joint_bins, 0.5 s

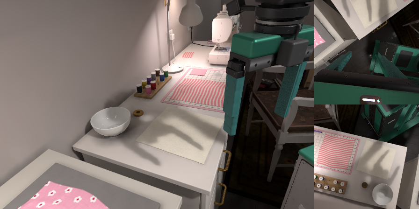R joints -82 10 5 105 6 64 80, 303 444 999, 1 1 -100, 3 -100 -1, 117. Camera 51 720 1241, 83 -25 -51, -33 -94 -8

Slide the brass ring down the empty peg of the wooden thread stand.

139 144 106 117 137 112 56 211
